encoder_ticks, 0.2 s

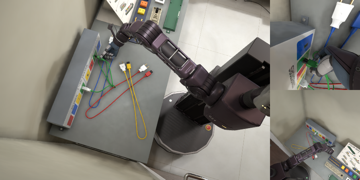R joints 5 110 -108 79 -100 -65 29, 159 -660 869, 99 -14 -3, -4 -8 -100, 8, tips 11 24 104, 15 53 106, 6 38 53, -8 36 47, -18 35 42. Torso joints 589. Base. Camera 474 -285 1915, -26 -11 -96, -59 80 6
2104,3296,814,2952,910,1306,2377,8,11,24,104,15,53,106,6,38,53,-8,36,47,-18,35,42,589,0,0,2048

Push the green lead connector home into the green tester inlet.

2106,3295,814,2951,914,1306,2371,0,16,51,93,18,26,92,6,38,53,-8,37,46,-18,35,42,589,0,0,2048
